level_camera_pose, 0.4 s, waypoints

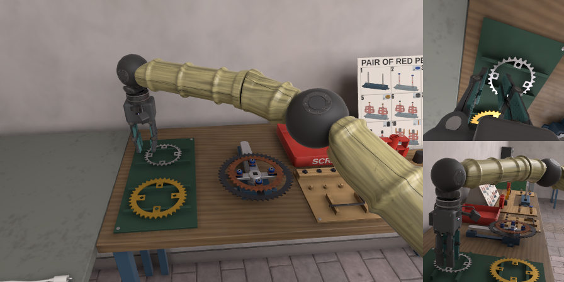R -210 492 748, 1 100 -1, 100 -1 5, 32. Camera 558, -1 55 84, 100 2 0
R447623437501600499600499505032

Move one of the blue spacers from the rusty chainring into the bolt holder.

R456613433501600500600499505029
